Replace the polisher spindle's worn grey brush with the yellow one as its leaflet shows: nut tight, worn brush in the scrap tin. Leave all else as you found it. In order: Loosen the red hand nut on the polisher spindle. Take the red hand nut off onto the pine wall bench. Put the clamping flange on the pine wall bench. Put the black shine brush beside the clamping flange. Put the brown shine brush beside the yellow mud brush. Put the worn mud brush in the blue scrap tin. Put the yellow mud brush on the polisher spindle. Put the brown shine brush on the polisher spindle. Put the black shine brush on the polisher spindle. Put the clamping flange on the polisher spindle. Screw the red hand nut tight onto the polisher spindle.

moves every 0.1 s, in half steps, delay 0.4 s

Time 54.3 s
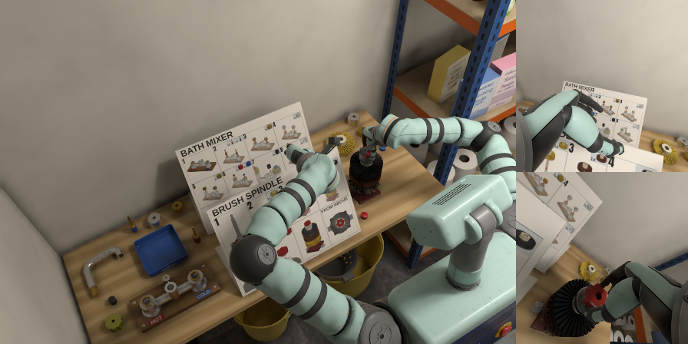C552 R557788487499600500477500597024t513513605i513564606m505536562e634767474 L509753460532568566590500456041t512497605i513424606m505464563e480710357

R501494498500468500500t500506499i501493499e507542497
R501494498500446500500t501515496i502482496m500500498
R501494498500426500500t501524492i503473492m500500497
R501492498502418501500t501526491i503472491e508568488
R501492498502416501500t501527490i504472491m500500497e499560487
R501492498502416501500m500500497e492542490
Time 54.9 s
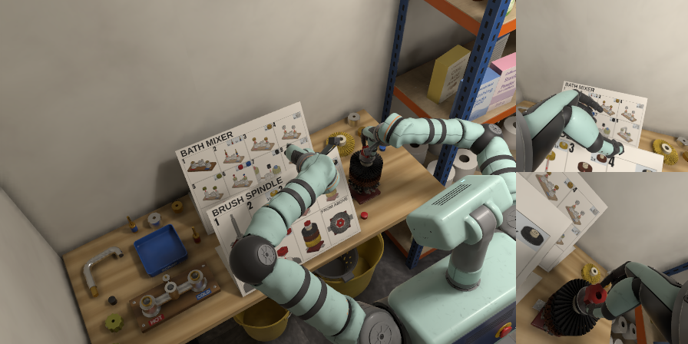C552 R557788486500600499460501592020t513518605i513565605m505536562e636774473 L509753460532568566590500456041t512497605i513424606m505464563e480710357

R501492498502416501500e484528492
R501492498500416500500m500500497e474514495
R499492497500422500500e469502499
R499492497502452501500
R501492496m500501498
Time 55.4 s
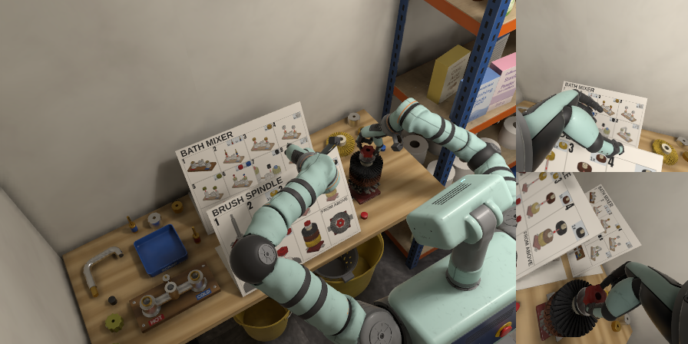C552 R558787487500600499410500545018t514518605i513562605m505536558e637787471 L509753460532568566590500456041t512497605i513424606m505464563e480710357

R501492496501498498500
hold
Rt501521494i501480494
R501490496t500507499i500493499
Rt500499500i500501500m500500501
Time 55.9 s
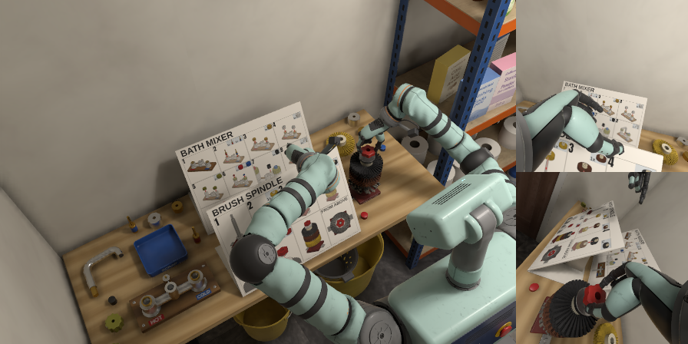C552 R558787487499600499400499493018t514518604i514562605m505537555e633789470 L509753460532568566590500456041t512497605i513424606m505464563e480710357

R499492497t500499500i501501500
Rt501499500i501502500
R501502498t500499500i500502500
R501508498500504500500t500494499i500506500m500499501
R501504498500528500500t500488499i500510500m500499504
R501500498501556498500t500490500i500508500m500500505
